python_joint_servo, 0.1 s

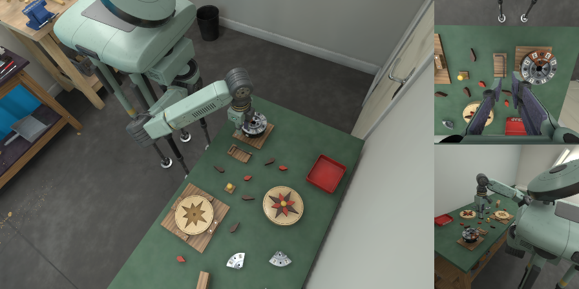R joints 81 110 -56 114 -55 110 -133, 560 -102 186, -1 1 -100, 1 100 1, 20. Torso joints 569. Base. Camera 824 -537 996, -33 36 -87, 85 52 -11
arm.servo_j([1.407, 1.925, -0.977, 1.988, -0.960, 1.912, -2.327])
arm.gripper.move(0.020)
torso.move(0.569)
base.move(0.000, 0.000, 0.000)

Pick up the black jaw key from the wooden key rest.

arm.servo_j([1.437, 1.952, -1.007, 1.968, -0.970, 1.889, -2.386])
